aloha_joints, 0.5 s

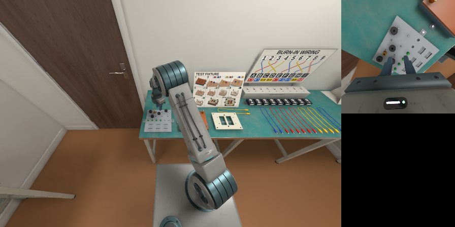R joints -30 46 -9 87 9 47 68, 592 231 919, 0 0 -100, -78 -63 0, 31. Torso joints 566. Base. Camera 0 149 1572, 63 -1 -78, -1 -100 0
[-0.515, 0.806, -0.162, 1.522, 0.164, 0.829, 1.183, 0.28, 0.566, 0.000, 0.000, 0.000]

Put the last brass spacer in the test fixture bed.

[-0.574, 1.025, -0.210, 1.270, 0.238, 0.869, 1.444, 0.28, 0.566, 0.000, 0.000, 0.000]
